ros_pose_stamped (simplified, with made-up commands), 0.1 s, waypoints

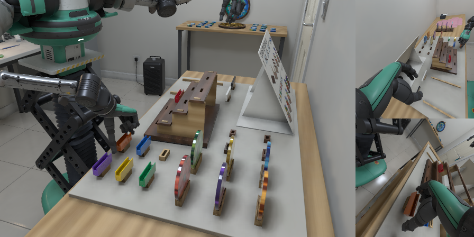R 440 -227 46, 20 3 -98, -17 99 -1, 70, tips 15 -12 122, 15 102 125, 6 44 74, -10 40 66, -21 39 59. L 501 429 315, -22 -31 -92, -82 57 0, 40, tips 15 -19 125, 23 -74 125, 6 -74 125, -10 -40 66, -22 -39 59. Base. Camera 929 -804 501, -42 78 -46, 88 47 1
right_pose: {position: {x: 0.4400, y: -0.2268, z: 0.0461}, orientation: {x: -0.086, y: 0.991, z: 0.006, w: 0.101}}
right_gripper: {position: 0.0699}
right_thumb: {thumb_x: 0.0154, thumb_y: -0.0120, thumb_z: 0.1225}
right_index: {index_x: 0.0152, index_y: 0.1022, index_z: 0.1248}
right_middle: {middle_x: 0.0060, middle_y: 0.0437, middle_z: 0.0742}
right_ring: {ring_x: -0.0099, ring_y: 0.0400, ring_z: 0.0661}
right_little: {little_x: -0.0210, little_y: 0.0394, little_z: 0.0594}
left_pose: {position: {x: 0.5007, y: 0.4292, z: 0.3150}, orientation: {x: 0.455, y: -0.869, z: 0.090, w: 0.174}}
left_gripper: {position: 0.0400}
left_thumb: {thumb_x: 0.0148, thumb_y: -0.0190, thumb_z: 0.1246}
left_index: {index_x: 0.0234, index_y: -0.0738, index_z: 0.1254}
left_middle: {middle_x: 0.0062, middle_y: -0.0742, middle_z: 0.1253}
left_ring: {ring_x: -0.0097, ring_y: -0.0405, ring_z: 0.0661}
left_little: {little_x: -0.0217, little_y: -0.0389, little_z: 0.0593}
base: {forward: 0.0000, left: 0.0000, turn_left: 0.000}

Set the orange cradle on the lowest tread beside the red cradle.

right_pose: {position: {x: 0.4395, y: -0.2273, z: 0.0471}, orientation: {x: -0.090, y: 0.990, z: 0.008, w: 0.105}}
right_gripper: {position: 0.0676}
right_thumb: {thumb_x: 0.0155, thumb_y: -0.0060, thumb_z: 0.1235}
right_index: {index_x: 0.0152, index_y: 0.1014, index_z: 0.1246}
right_middle: {middle_x: 0.0061, middle_y: 0.0438, middle_z: 0.0736}
right_ring: {ring_x: -0.0100, ring_y: 0.0401, ring_z: 0.0654}
right_little: {little_x: -0.0212, little_y: 0.0394, little_z: 0.0592}
left_pose: {position: {x: 0.5011, y: 0.4287, z: 0.3155}, orientation: {x: 0.453, y: -0.870, z: 0.090, w: 0.173}}
left_gripper: {position: 0.0402}
left_thumb: {thumb_x: 0.0147, thumb_y: -0.0188, thumb_z: 0.1246}
left_ring: {ring_x: -0.0098, ring_y: -0.0406, ring_z: 0.0657}
left_little: {little_x: -0.0215, little_y: -0.0389, little_z: 0.0593}
base: {forward: 0.0001, left: 0.0003, turn_left: 0.000}
